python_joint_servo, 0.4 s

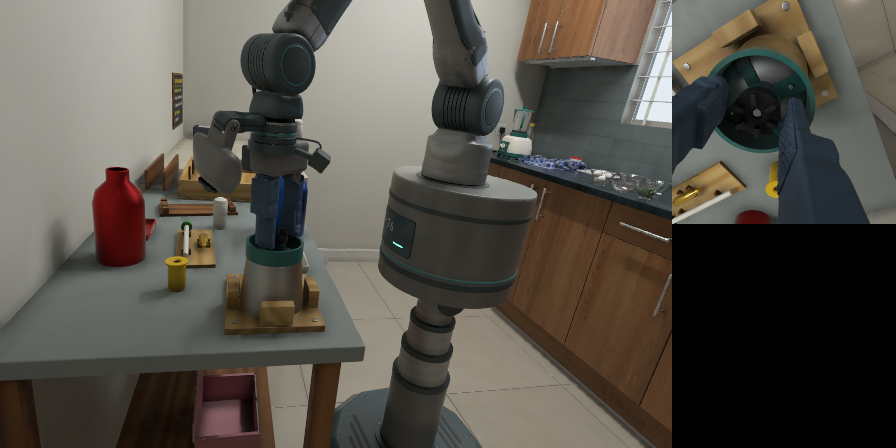R joints -26 38 104 0 38 77, 519 239 951, -1 -1 -100, 77 64 -1, 45. Torso joints 255. Base. Camera 633 806 1171, -35 -89 -31, -94 33 12
arm.servo_j([-0.455, 0.671, 1.815, -0.004, 0.662, 1.338])
arm.gripper.move(0.045)
torso.move(0.255)
base.move(0.000, 0.000, 0.000)

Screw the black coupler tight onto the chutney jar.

arm.servo_j([-0.481, 0.649, 1.859, 0.000, 0.635, 0.459])
